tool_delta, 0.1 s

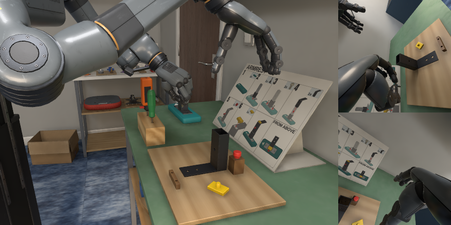R 161 78 539, 0 100 0, 100 0 4, 96, tips 17 -13 122, 29 106 124, 6 107 125, -18 107 121. L 44 219 748, 35 91 21, -68 9 73, 0, tips 17 -34 108, 25 -54 110, 6 -45 64, -14 -42 57. Camera 400, 0 32 95, 100 1 0

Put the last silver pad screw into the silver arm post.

R500500500 L457533503497499492500t501494497i499507495m500500500r500501501
